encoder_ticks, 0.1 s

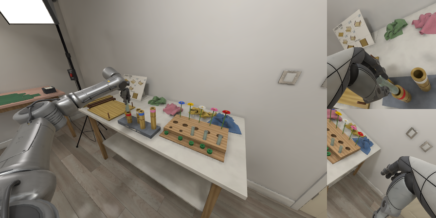R joints 14 106 31 111 -76 91 -148, 413 -381 371, 0 0 -100, 100 0 0, 104, tips 9 -10 133, 25 112 135, 7 113 135, -11 113 131. L joints 64 76 -46 83 67 -75 40, 732 548 203, -1 0 -100, -95 -31 1, 13, tips 16 -34 134, 26 -63 135, 7 -64 135, -11 -47 60. Torso joints 609. Base. Head 21 27. Camera 140 33 518, 83 32 -45, 36 -93 0
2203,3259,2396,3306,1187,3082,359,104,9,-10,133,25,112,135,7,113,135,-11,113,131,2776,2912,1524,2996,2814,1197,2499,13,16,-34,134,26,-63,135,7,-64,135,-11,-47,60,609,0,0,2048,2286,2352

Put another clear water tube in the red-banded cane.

2203,3259,2397,3306,1187,3083,360,104,9,-10,133,25,112,135,7,113,135,-11,113,131,2759,2909,1523,3000,2807,1209,2505,0,13,-52,128,24,-55,132,6,-55,131,-11,-47,60,609,0,0,2048,2285,2352
